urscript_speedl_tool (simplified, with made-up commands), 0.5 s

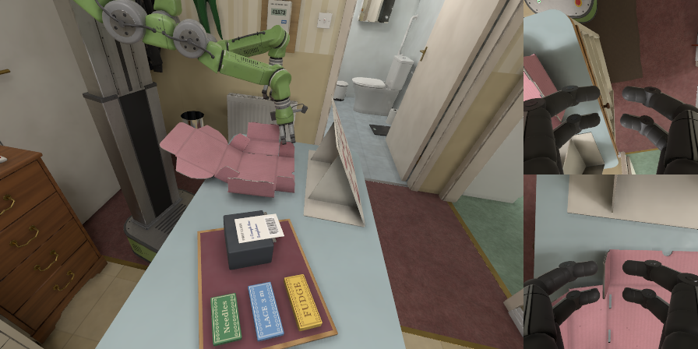R 141 469 855, 28 96 -4, -6 -2 -100, 26, tips 19 -21 131, 18 21 131, -18 21 130, -18 -21 130. L 74 383 1090, 0 100 -1, 45 1 89, 23, tips 19 20 131, 18 -20 131, -18 -20 131, -18 20 130. Base. Camera 553, 4 61 79, 100 -6 0

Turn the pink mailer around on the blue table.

right: speedl(in_tool([0.002, -0.004, 0.003, 0.00, 0.02, 0.06]), a=5)
right: rq_move(203)
right: set_thumb([0.000, 0.000, 0.000])
right: set_index([0.000, 0.000, 0.000])
right: set_middle([0.000, 0.000, 0.000])
right: set_ring([0.000, 0.000, 0.000])
left: speedl(in_tool([0.001, 0.000, 0.000, 0.00, 0.00, 0.00]), a=5)
left: rq_move(207)
left: set_thumb([0.000, 0.000, 0.000])
left: set_index([0.000, 0.000, 0.000])
left: set_middle([0.000, 0.000, 0.000])
left: set_ring([0.000, 0.000, 0.000])
set_base([0.000, 0.000, 0.000])
